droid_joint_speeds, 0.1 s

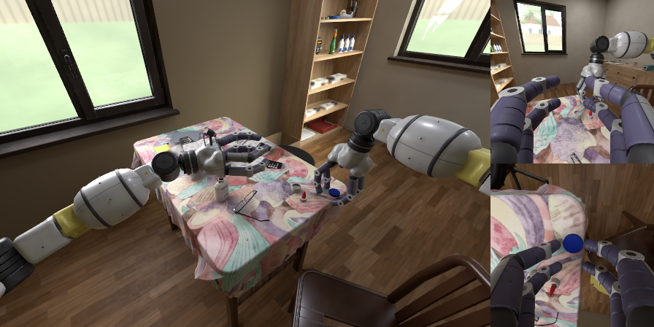R joints 86 26 -87 62 -87 82 -13, 906 -244 22, 2 18 -98, -67 -73 -14, 52, tips 30 -38 234, 29 39 235, -29 38 234, -29 -38 234. L joints 50 39 -51 96 -61 23 -147, 871 68 227, 47 -88 0, -88 -47 0, 56, tips 29 41 235, 29 -41 235, -29 -41 235, -29 41 235. Torso joints 518. Camera 159 13 661, 81 12 -57, 15 -99 0

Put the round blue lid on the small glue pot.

[0.00, 0.00, 0.00, -0.01, 0.00, 0.00, -0.01, 0.85, 0.000, 0.000, 0.000, 0.000, -0.009, 0.000, 0.000, 0.000, 0.000, 0.000, 0.000, 0.000, 0.00, -0.01, 0.00, -0.01, 0.00, 0.01, -0.01, 0.72, 0.000, 0.000, 0.000, 0.000, 0.000, 0.000, 0.000, 0.000, 0.000, 0.000, 0.000, 0.000, 0.000]
